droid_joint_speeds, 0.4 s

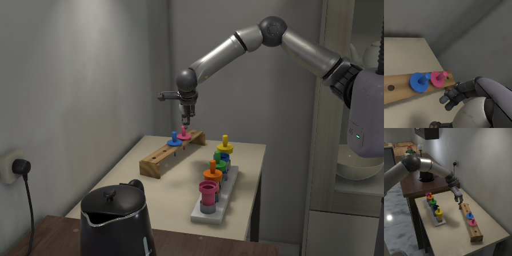R joints 130 19 5 75 120 67 -64, 549 -361 170, -1 0 -100, -12 -99 0, 27, tips 12 20 104, 20 60 105, 5 60 106, -8 34 55. Torso joints 826. Base. Camera 651 1008 658, -8 -94 -34, -100 10 -2

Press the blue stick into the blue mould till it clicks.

[-0.51, 0.21, 0.09, -0.79, 0.01, -0.08, -0.52, 0.66, 0.000, 0.000, 0.000, 0.000, 0.000, 0.000, 0.000, 0.000, 0.000, 0.000, 0.000, 0.000, -0.001, 0.000, 0.000, 0.000]
